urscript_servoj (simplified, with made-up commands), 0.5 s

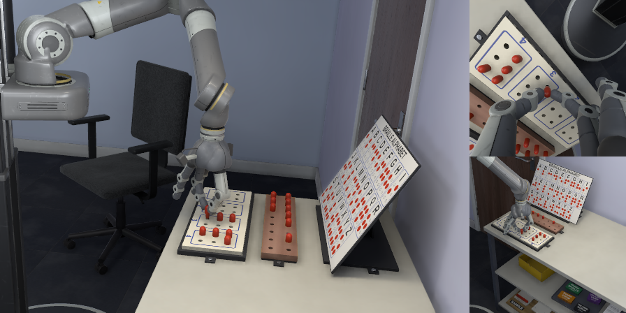R joints -18 66 -61 117 62 64 138, 458 -242 882, 0 0 -100, -44 90 0, 9, tips 0 -18 175, 30 98 176, 0 15 178, -30 98 175. Torso joints 859. Camera 199 -1419 1426, 25 91 -32, 97 -24 7
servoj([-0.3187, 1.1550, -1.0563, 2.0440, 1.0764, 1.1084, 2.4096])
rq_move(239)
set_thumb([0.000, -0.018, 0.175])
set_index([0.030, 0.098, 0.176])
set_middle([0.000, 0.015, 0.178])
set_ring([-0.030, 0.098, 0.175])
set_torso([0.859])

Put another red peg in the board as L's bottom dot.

servoj([-0.3101, 1.1731, -1.0388, 2.0363, 1.1016, 1.0979, 2.4043])
rq_move(255)
set_thumb([0.000, -0.007, 0.171])
set_middle([0.000, -0.002, 0.171])
set_ring([-0.030, 0.098, 0.176])
